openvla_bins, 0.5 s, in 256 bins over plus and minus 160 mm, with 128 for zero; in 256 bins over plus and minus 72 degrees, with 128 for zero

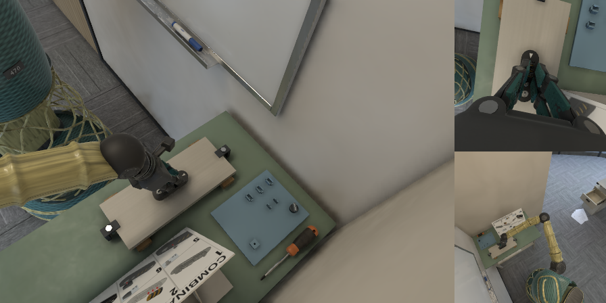R -146 74 779, 22 28 93, 56 75 -36, 14. Base. Camera 1595, 10 -48 -87

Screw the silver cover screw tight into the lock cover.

120 124 130 135 88 57 31 128 128 128
